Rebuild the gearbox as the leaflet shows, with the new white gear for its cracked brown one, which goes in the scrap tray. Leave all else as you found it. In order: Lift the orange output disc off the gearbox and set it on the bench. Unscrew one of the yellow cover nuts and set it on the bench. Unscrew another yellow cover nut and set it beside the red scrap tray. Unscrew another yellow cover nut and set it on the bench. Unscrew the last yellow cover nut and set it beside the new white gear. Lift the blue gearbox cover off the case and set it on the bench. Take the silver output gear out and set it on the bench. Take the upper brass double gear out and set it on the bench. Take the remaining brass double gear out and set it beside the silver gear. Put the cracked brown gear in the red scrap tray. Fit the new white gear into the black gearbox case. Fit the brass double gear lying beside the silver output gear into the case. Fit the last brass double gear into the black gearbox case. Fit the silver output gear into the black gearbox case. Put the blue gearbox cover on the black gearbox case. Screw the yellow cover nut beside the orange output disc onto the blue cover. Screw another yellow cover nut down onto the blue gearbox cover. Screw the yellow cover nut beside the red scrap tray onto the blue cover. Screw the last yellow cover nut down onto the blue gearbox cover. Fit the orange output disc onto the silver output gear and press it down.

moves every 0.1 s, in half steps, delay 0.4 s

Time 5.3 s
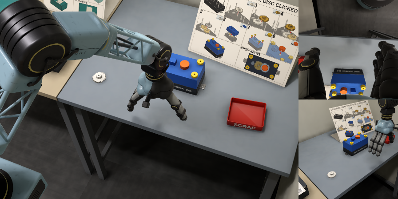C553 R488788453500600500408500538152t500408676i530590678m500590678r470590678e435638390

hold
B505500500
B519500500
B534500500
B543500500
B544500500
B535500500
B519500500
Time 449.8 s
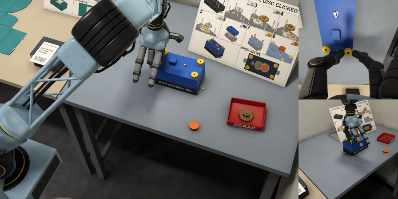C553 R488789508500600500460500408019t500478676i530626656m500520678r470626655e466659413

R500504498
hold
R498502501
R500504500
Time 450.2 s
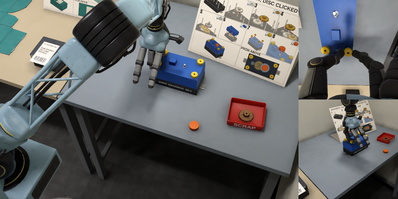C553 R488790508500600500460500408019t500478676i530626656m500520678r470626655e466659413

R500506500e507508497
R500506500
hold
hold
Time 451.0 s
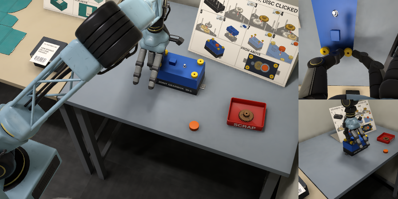C553 R488792508500600500460500408019t500477676i530626656m500519678r470626655e467660413

R500500500500598500500
R500500500500598500500
R500500500500600500500
R500500500500600500500
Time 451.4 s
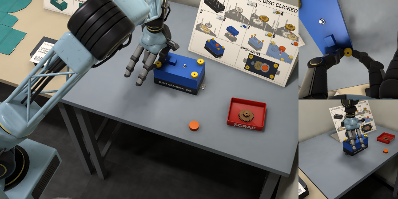C553 R488792509500600500424500435019t500477676i530626656m500519677r470626655e463656417

R500500500500600500500
R500500500498600500500
R500500500498598500500e468486530
R498500500500598500500
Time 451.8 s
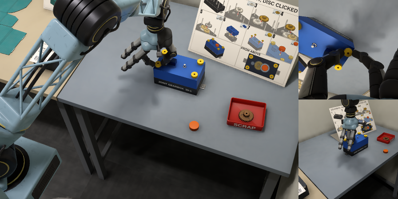C553 R489792509500600500401500512019t500477676i530626656m500519678r470626655e453650425

R498500500500600498500
R498500500500600500500
R498500500500598500500
R500500500500598500500
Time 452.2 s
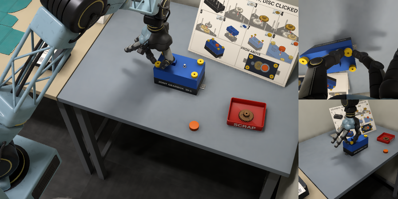C553 R489792509500600500435500576019t500477676i530626656m500520678r470626655e446647431

R498500501500600500500
R498500501500600500500
R498500501500598500500
R498500501500598500500
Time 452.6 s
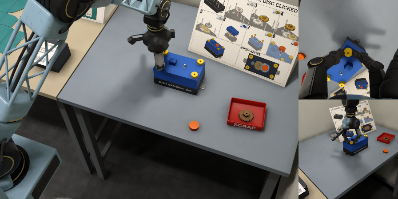C553 R489792508500600500503500600019t500478676i530626656m500520678r470626655e439645438

R498500501500598500500
R500500502498598500500
R500500502498598500500
R500500502500598500500e471502526
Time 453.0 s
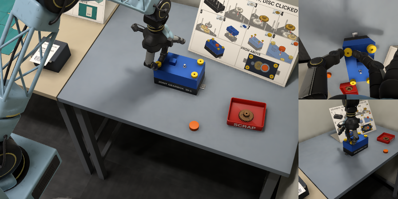C553 R489792508500600501570500572019t500477676i530626656m500520678r470626655e432644444

R498498501500598500500
R500498502500598500500
R500500502500598500500
R500500502500598498500
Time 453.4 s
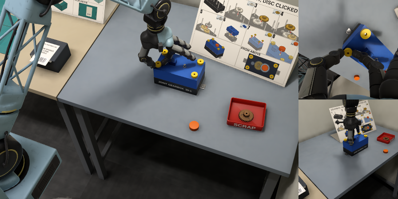C553 R489792508500600500600500506019t500477676i530626656m500520678r470626655e425645451

R500498502498598500500
R500498502498600500500
R500500502500600500500
R498500501500598500500
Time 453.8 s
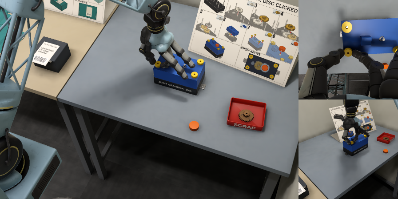C553 R489792508499600501578501437019t500477676i530626656m500520678r470626655e418646457

R500500502500598500500
R500500502500598500500
R500498500498598500500e470514530
R500498500498598500500
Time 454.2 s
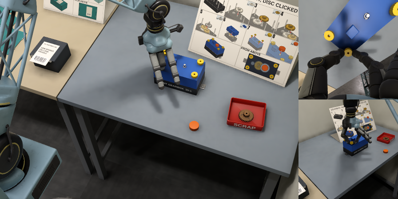C553 R489792508500600500515500401019t500478676i530626656m500520678r470626655e411648464

R500500502500592500500
R498498501500556500500
R500498500500520500500
hold
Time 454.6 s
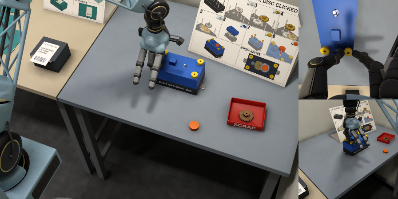C553 R489792508500600500452500412019t500478676i530626656m500520678r470626655e407651470

hold
R498500500500512500500t500507497m500489496
R498498500500524500500t500502499m500496499e481512518
R498498500500524500500t500499500m500501500e476518525
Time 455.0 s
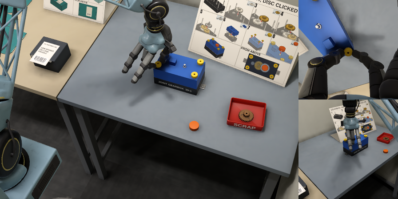C553 R489792508500600500419500442019t500478676i530626656m500520678r470626655e403653474

R498498500500510500500
R500500498500468500500m500501500
R500500498500426500500t500500499m500501500
R500500498500406500500t500498500m500503500
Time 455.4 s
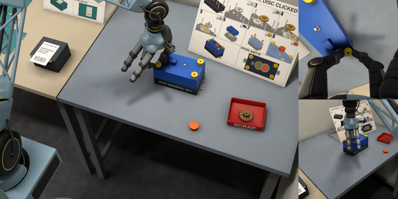C553 R489792508500600500413500451020t500477676i530626656m500520678r470626655e399655477

R500498500500402500500t500495500m500506500r500500501
R500498500500402500500t500494500i500499501r500499501
R500498500500404500500t500496500
R502500499500404498500t500499500m500501500r500498502
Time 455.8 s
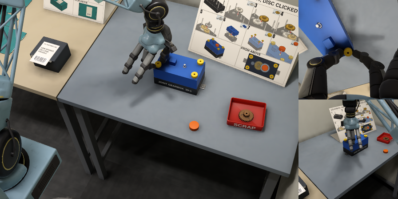C553 R488792508500600500433500426024t500475676i530626656m500522678r470626655e403653473

R502500499500404500500i500499501
R500500500500404500500
R500498500502402500500
R500494500502400500500
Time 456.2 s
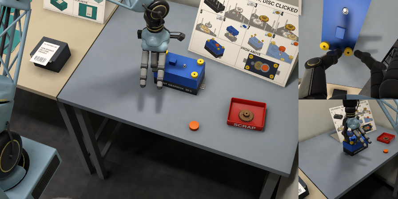C553 R489792508500600500500500400034t500470676i530626656m500527678r470625656e410649466

R502492499500400500500
R502494500500402500500
R500494502500404500500
R500494500500404500500
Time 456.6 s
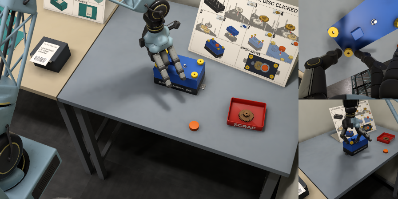C553 R489791508500600500567500426033t500471676i530625657m500527678r470625657e417646459

R500498500500404500500
R500502500500404502500
R500504500500404502500
R500504500500404500500
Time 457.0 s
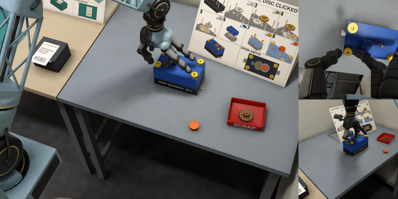C553 R489790508501600500600500490033t500471676i530625657m500527678r470625657e422644452

R500506500500402500500
R500506500500400500500
R500506500500400500500
R498502500500400500500
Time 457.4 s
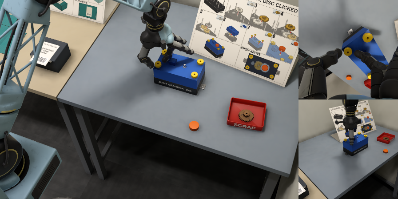C553 R489791509500600500581500559033t500471676i530625657m500527678r470625657e429644447

R498500500500400502500
R500500500500400502500
R500500500500402500500
R500500500500404500500
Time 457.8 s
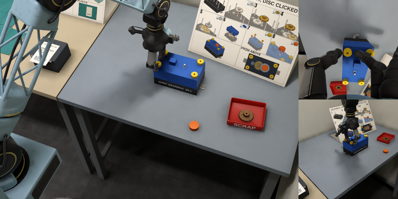C553 R489792509501600500519500598033t500471676i530625657m500527678r470625657e436645441

R499500498500404500500
R500498498500404500500
R499494498500404500500
R498490500500404502500
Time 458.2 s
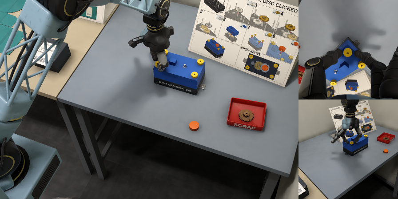C553 R488792509500600500447500585033t500471676i530625657m500527678r470625657e443646434

R500494500500404502500e538516462
R502498500500404500500
R500502498500404500500
R500500500500404500500
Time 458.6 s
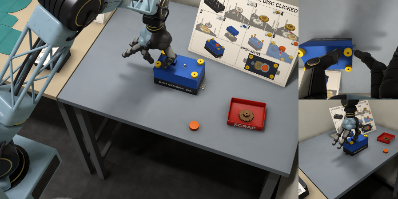C553 R488791508501600500404501529033t500471676i530625657m500527678r470625657e449648428

R500504498500406502500e546530463
R500506498500412502500
R500510498500418500500
R500508502502436500500e530526478
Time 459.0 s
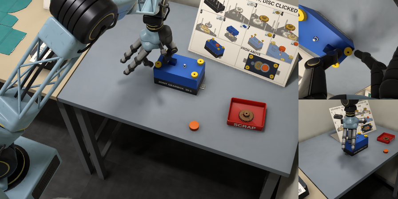C553 R488790508501600500409500458033t500471676i530625657m500527678r470625657e457652421

R500504502500468500500e520516486
R502500499500492500500
R498500500
hold
